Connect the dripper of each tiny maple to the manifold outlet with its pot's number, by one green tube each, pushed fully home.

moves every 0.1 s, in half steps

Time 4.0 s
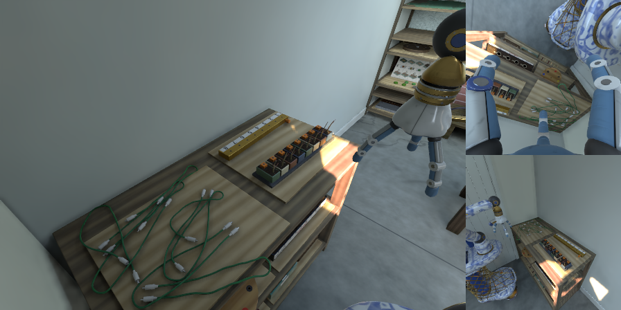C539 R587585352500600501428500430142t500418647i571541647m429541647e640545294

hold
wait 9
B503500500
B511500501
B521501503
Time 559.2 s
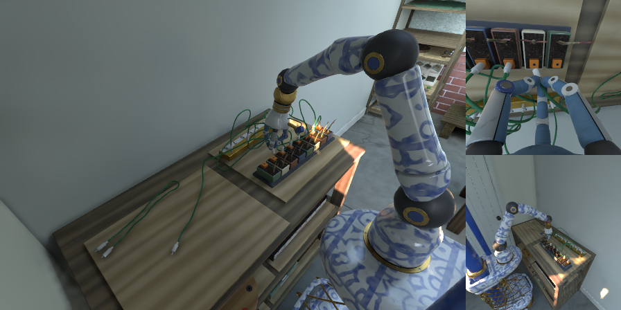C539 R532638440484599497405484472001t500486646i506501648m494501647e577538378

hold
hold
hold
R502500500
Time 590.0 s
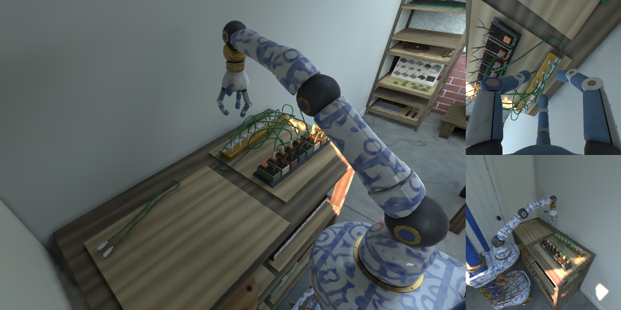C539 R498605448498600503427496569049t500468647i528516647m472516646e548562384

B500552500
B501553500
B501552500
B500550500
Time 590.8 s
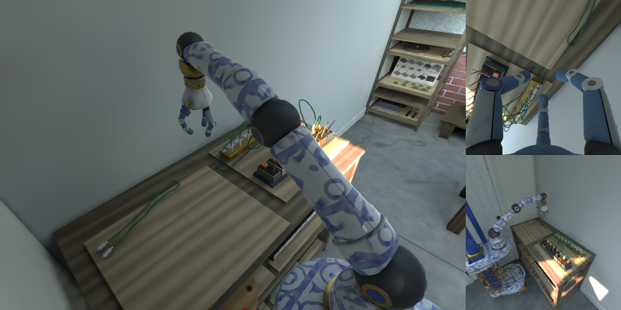C539 R471605420498600503427496568049t500468647i528516647m472516646e521562356

B500513500
hold
hold
hold
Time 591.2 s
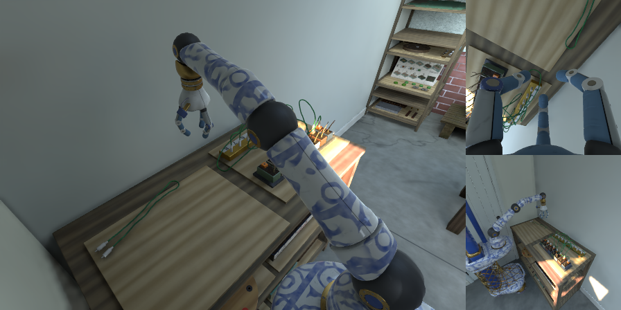C539 R470605419498600503427496568049t500468647i528516647m472516646e518562354

hold
R487500485500508500500
R473500470500518500500
R456498450502528502500
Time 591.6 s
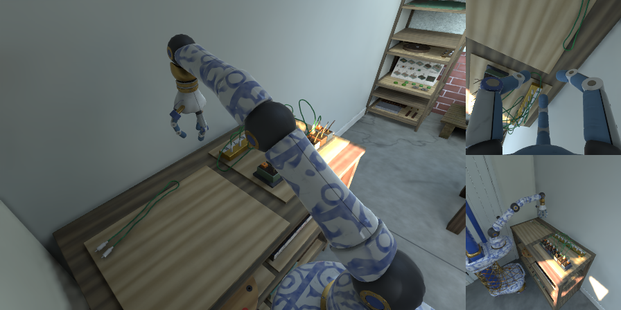C539 R466606415498600503433496575049t500468647i528516647m472516646e517561352

R442498435502536502500
R433498423502542502500
R429502422502546502500
R429506420502546502500
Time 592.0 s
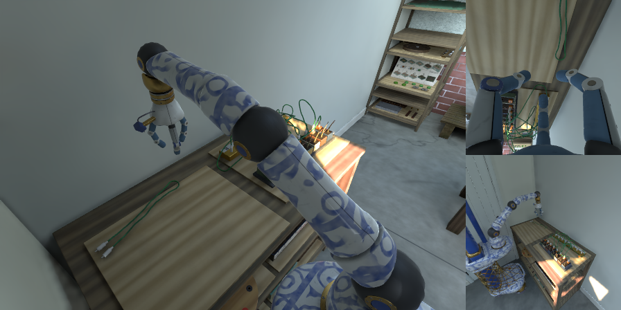C539 R452606399499600506460494591049t500468647i528516647m472516646e511558341

R429514418502546502500
R429526420502544504500
R431540426502542504500
R436554429502542504500
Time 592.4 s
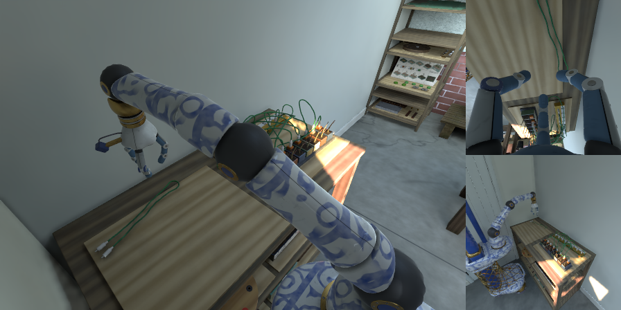C539 R437612383499600508491492599049t500468647i528516647m472516646e504560332

R438568433502538504500
R442578437502536504500
R447584440502534504500
R449586442502534506500
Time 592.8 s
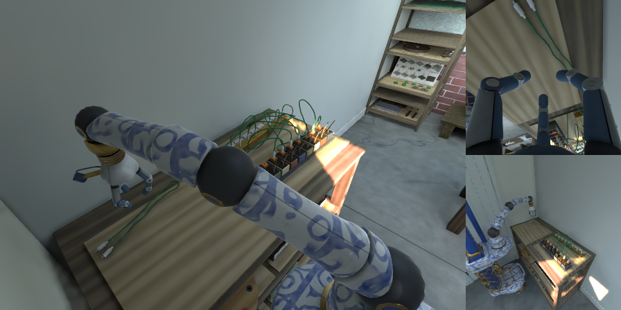C539 R425629369500599510517490598049t500468647i528516647m472516646e497566324

R447586442502532506500
R447586442502532504500
R449586444502532504500
R453580448502530506500
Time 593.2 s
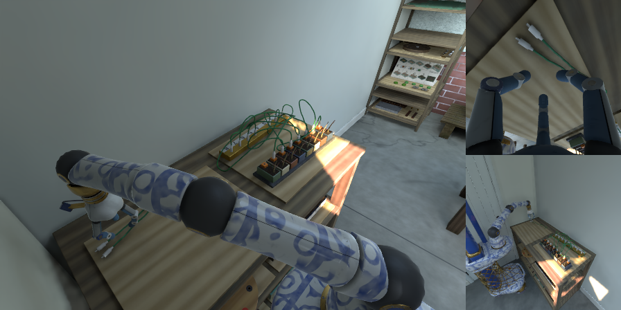C539 R414648357500599512540489591049t500468647i528516647m472516646e489577318

R460568453500526504500
R469548468500518504500
R480532480500510504500
R491514489500504502500
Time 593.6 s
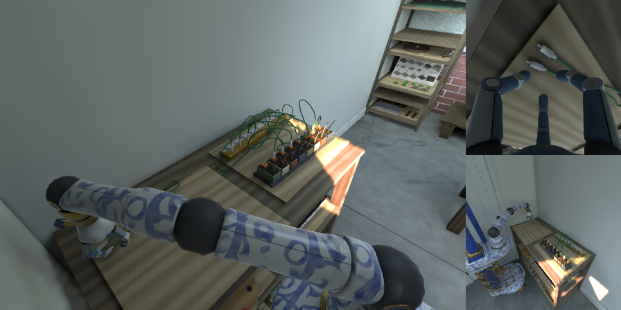C539 R408657351500599513551489585049t500468647i528516647m472516646e485587316

hold
hold
hold
Rt500493500i497498501m503498501
Rt500492500
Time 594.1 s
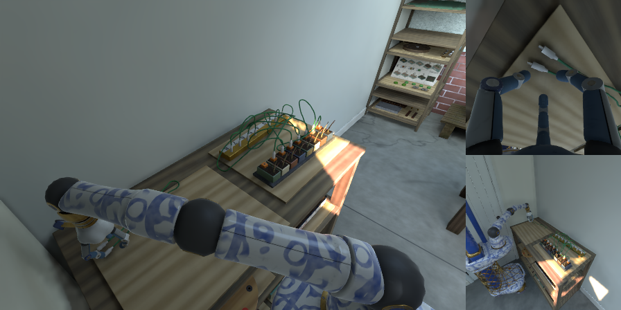C539 R408657351499599513551489585049t500466647i528516647m472516647e485588316

Rt500492500i497498501m503498501
Rt500492500i497498501m503498501
Rt500493500i497498501m503498501
Ri496498501m503498501
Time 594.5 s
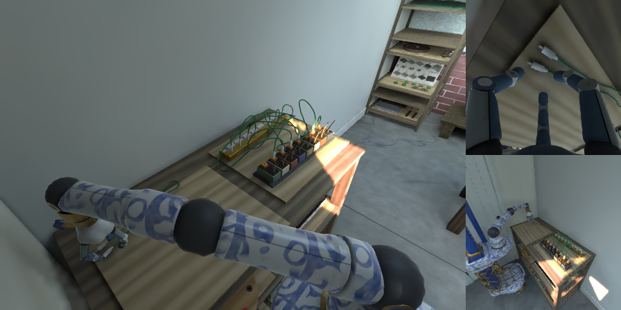C539 R408657351499599513551489585050t500455647i524514648m476514648e485588316

Ri495498500m504498500
Ri495497499m505497499
Ri494497499m505497499
Ri494497499m505497499
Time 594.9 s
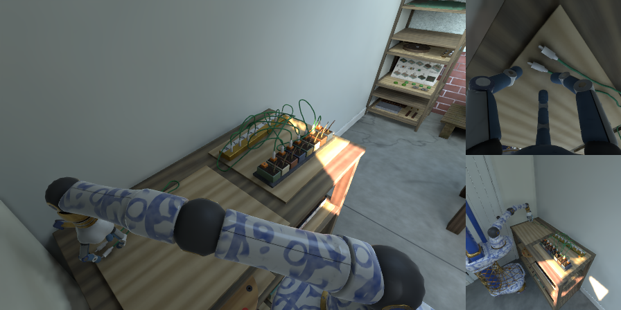C539 R408657351499599513551489585044t500453647i519511648m481511648e485588316

Ri495497499m505497499
Ri497498499m504498499
R500500502
R497506512494498502500
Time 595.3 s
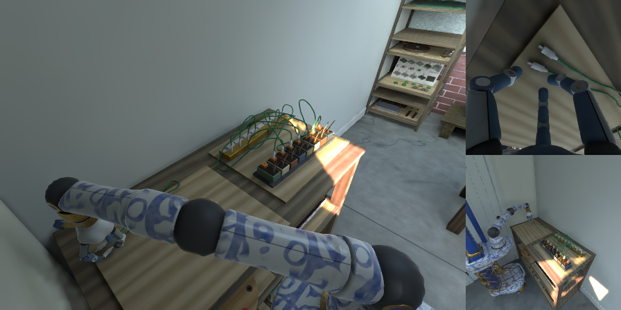C539 R408657351499599513551489585037t500453647i514508647m486508647e485588316

R494514521489496507500
R494520525487494507500
R496516522489494507500
R497514514
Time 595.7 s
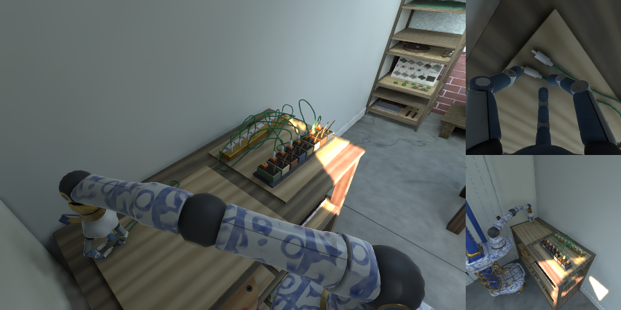C539 R407660355495600505549498587036t500453647i514508647m486508647e486591322

R499510506
R498508498
R500504496
R500504496
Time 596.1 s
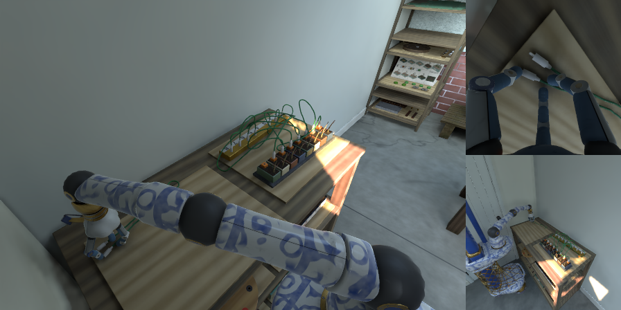C539 R406663355494600503548500588036t500453647i514508647m486508647e486592323

R498504496
R498504496
hold
R500502498t500500499
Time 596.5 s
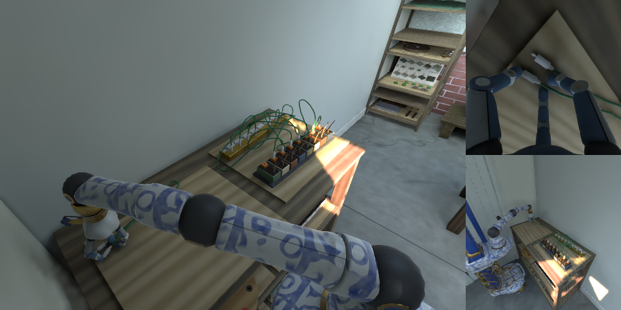C539 R406663355494600503548500588036t500453647i514508647m486508647e485592323

hold
hold
hold
Rt500500501
